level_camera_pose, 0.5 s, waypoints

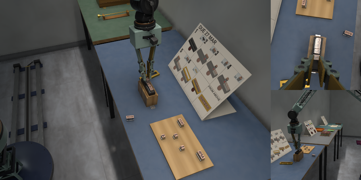R 55 679 722, 6 98 -18, -94 0 -33, 14. Camera 818, 0 74 68, 100 0 0
R514670431506598482406500467014

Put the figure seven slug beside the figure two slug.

R514673430506598482406500467000
